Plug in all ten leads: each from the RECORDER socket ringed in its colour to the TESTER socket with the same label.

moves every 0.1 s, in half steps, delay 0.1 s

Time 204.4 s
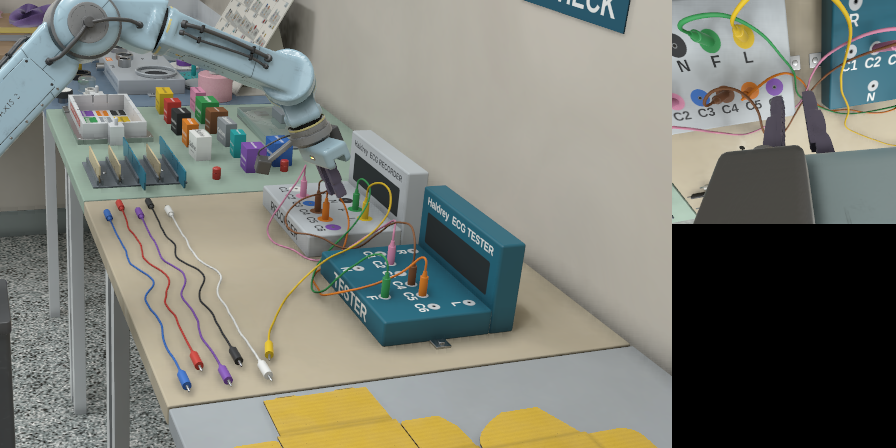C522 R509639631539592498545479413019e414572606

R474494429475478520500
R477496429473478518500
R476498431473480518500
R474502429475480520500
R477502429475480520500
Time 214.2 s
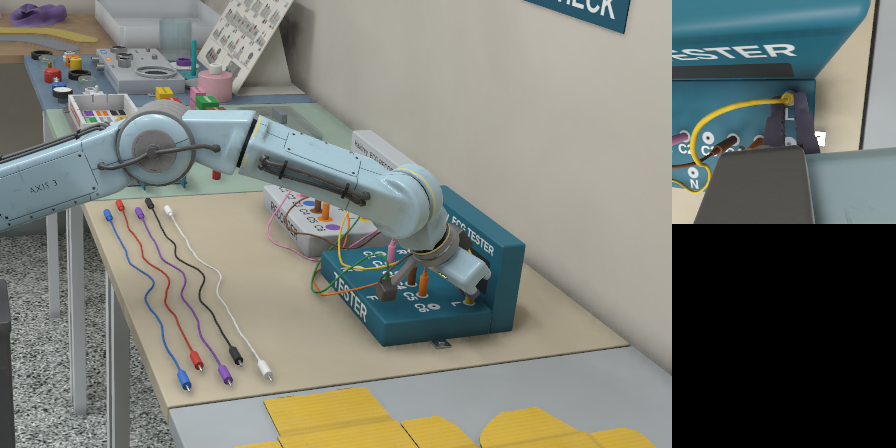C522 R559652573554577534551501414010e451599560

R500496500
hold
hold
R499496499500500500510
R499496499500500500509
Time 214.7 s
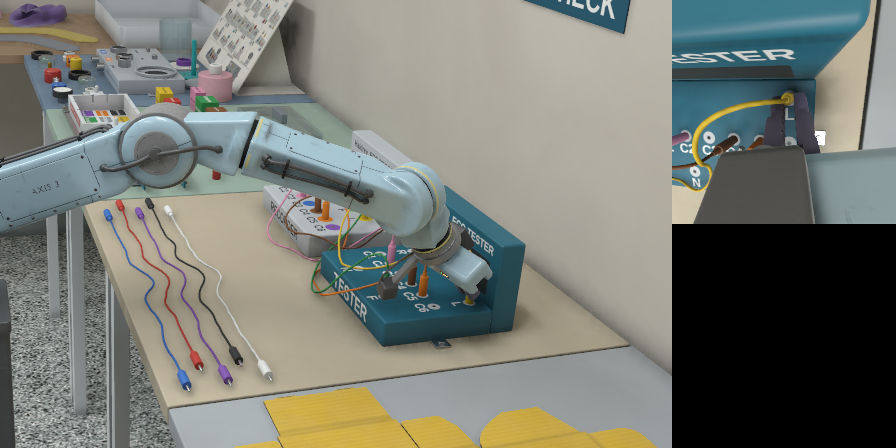C522 R559652573553578533551501414010e451600560

hold
hold
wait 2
R487486493493498501500
R470470487487492504500
R449456480480486506500
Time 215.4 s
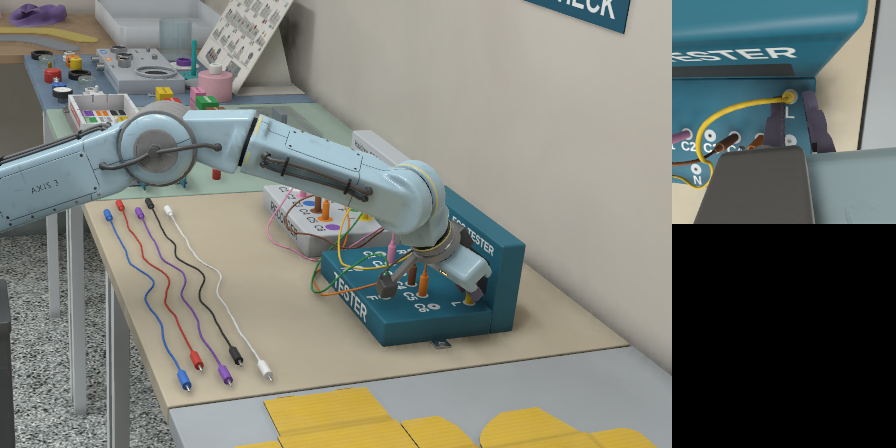C522 R557649572552579531553499415019e449595560

R438460475473482510500
R439468476470480510500
R443478478469480511500
R446486480469480511500
R448488479469480511500
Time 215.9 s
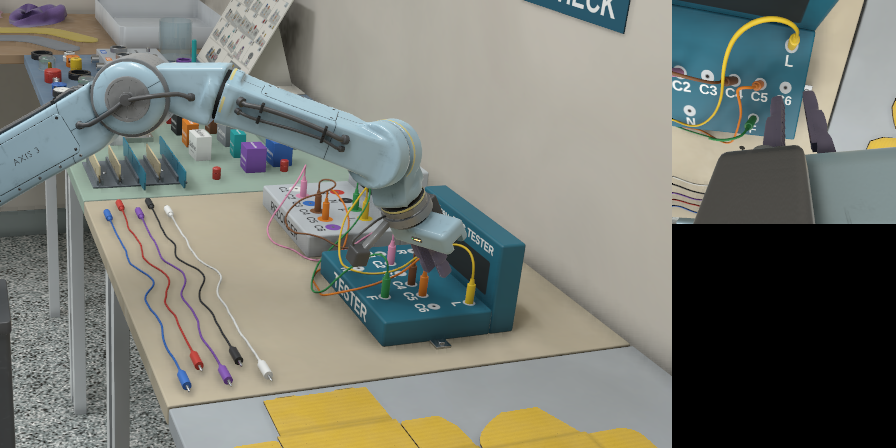C522 R542640566541590518567484427019e440581564

R446492478469480511500
R446494478469480511500
R445496476469478511500
R448498476470480510500
R448500476470480510500
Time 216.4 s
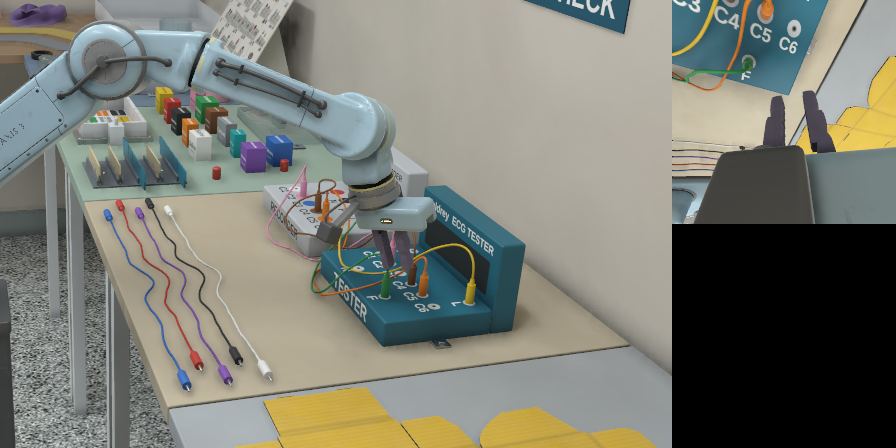C522 R527638560530596498581474448019e431572568

R446500478469480511500
R446504478469480511500
R448504476469480511500
R449506475470480510500
R448508476470480510500
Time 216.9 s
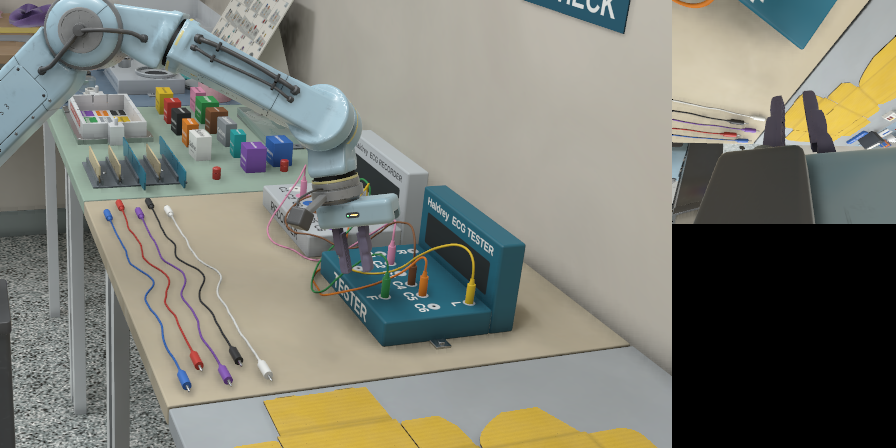C522 R513639554523594476592471472019e423565574

R449508478469480509500
R449510478468480510500
R450512476469480511500
R452514475469480511500
R453518476470480510500
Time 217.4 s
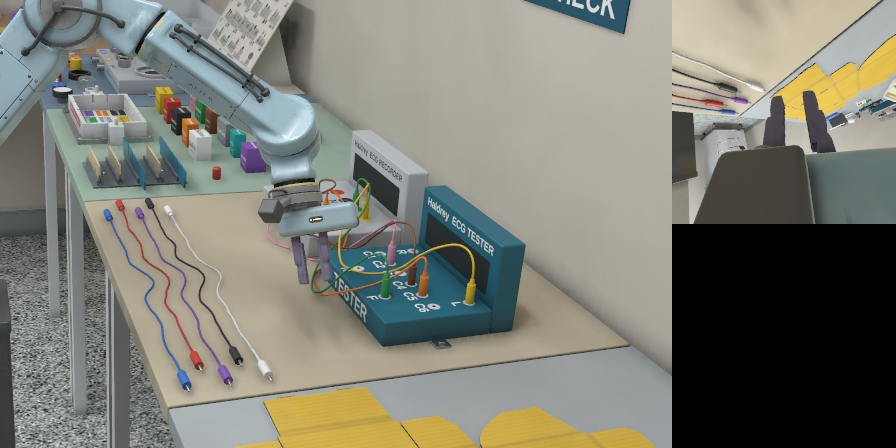C522 R499642547521586454597476498019e415561580

R455522478470480510500
R457524478469480511500
R459528476469480511500
R465534476470480510500
R470536476470480510500
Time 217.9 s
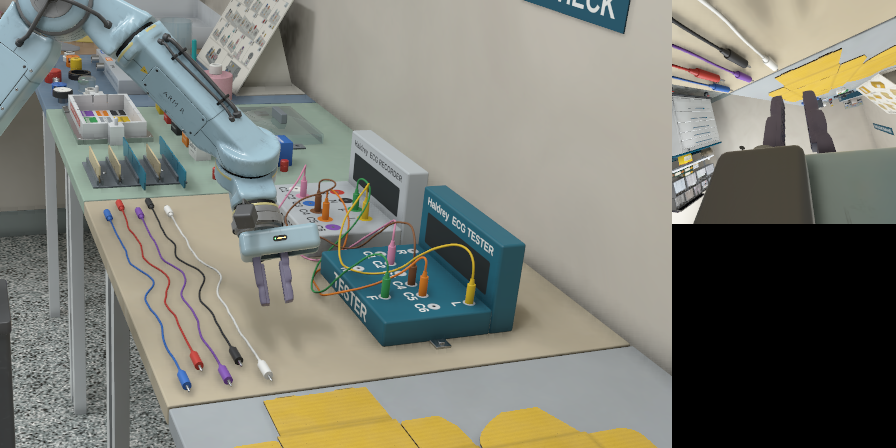C522 R487648541523573436597488522019e412562590

R480540480472482509500
R490538482479488507500
R497530486487492504500
R499518490
R500508497
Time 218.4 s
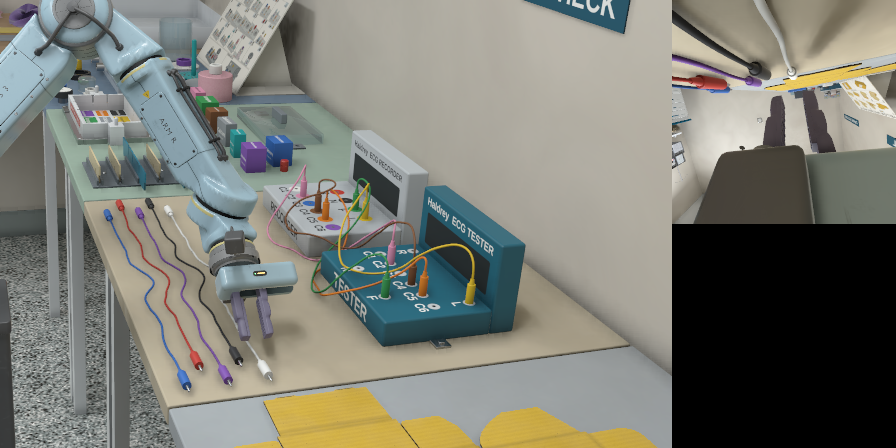C522 R483657536528562426594500535019e416570600

hold
hold
hold
hold
R508512489500502500500
R515522476
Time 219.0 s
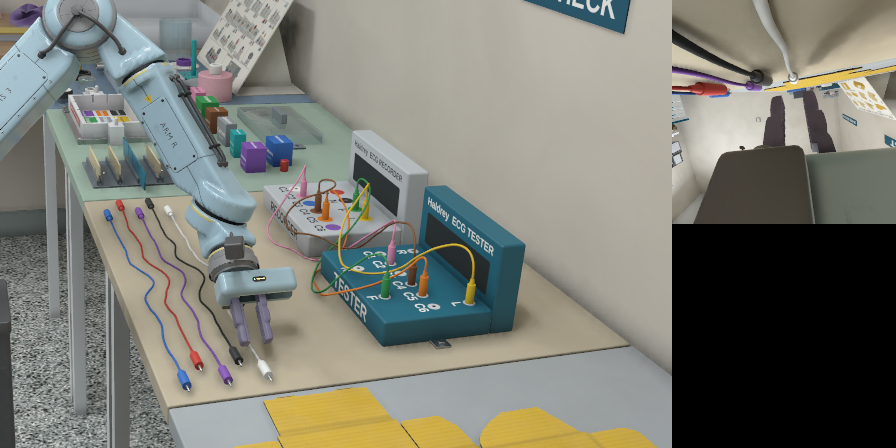C522 R484659535528562426594500535019e418571600

R517526472
R511520475
R507514484
R503506492
hold
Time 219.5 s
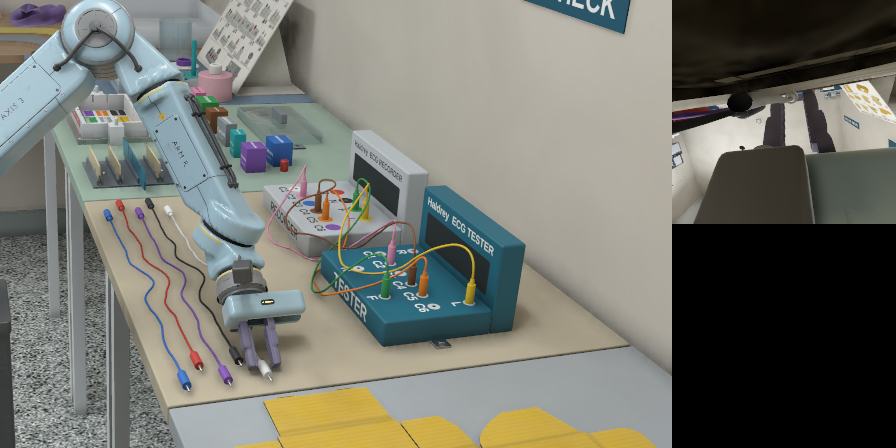C522 R487664530527562426594500535019e423575599

hold
R500500500500500500481
hold
hold
hold
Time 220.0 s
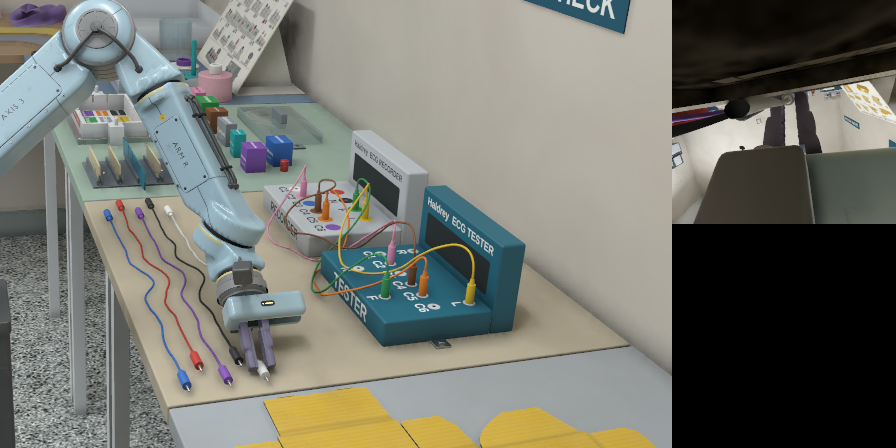C522 R487664529527562426594500534011e423575599

hold
hold
R500480503504504499500
R503456506511508494500
R509432514520516491500
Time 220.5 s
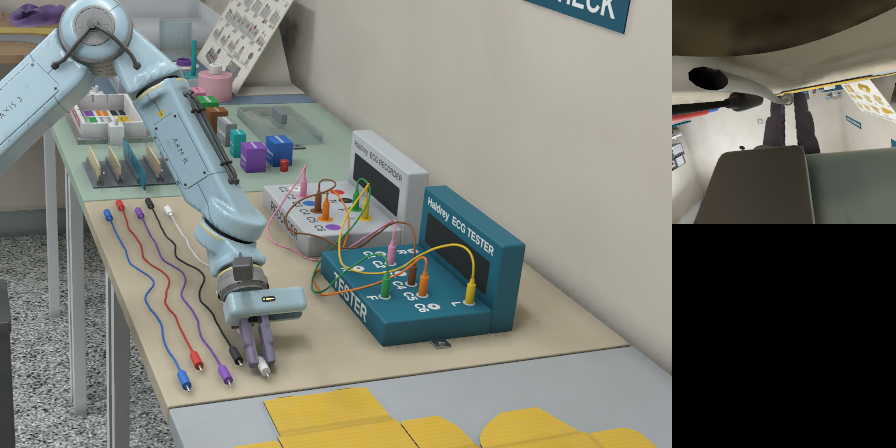C522 R487659530526564428595497532010e421571595

R514422525525520489500
R517422537530522487500
R521428544530522487500
R526438551530522487500
R529442556530522487500
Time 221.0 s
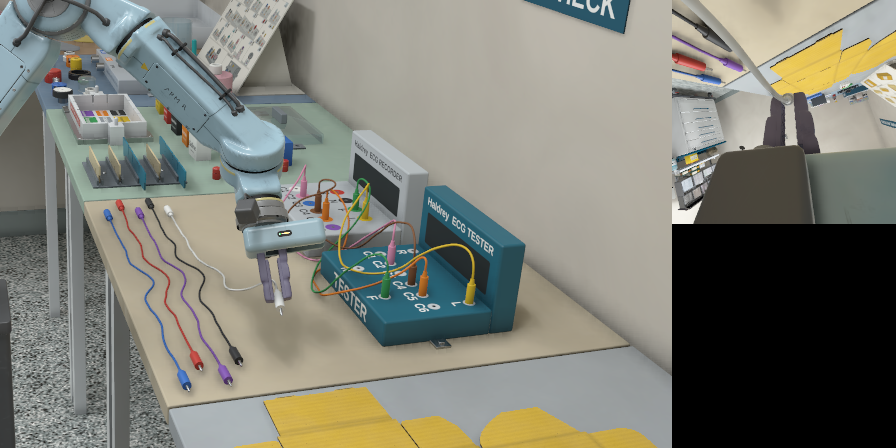C522 R492640540521578442598480509010e411559582

R529446559530524487500
R530454564530522487500
R533458566530522487500
R533462566530522487500
R533468569530522487500
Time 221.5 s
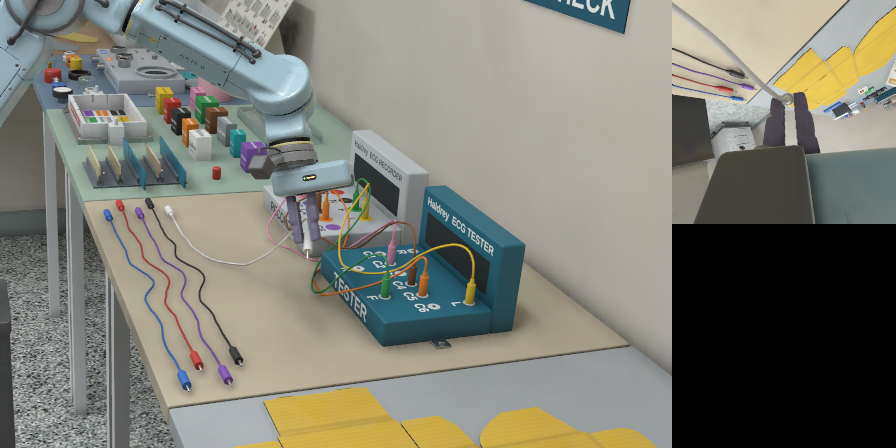C522 R501627558521589461593470481010e411558580

R534472571528522486500
R536476572528522486500
R536478572530522487500
R534482573530522487500
R536486575530524487500
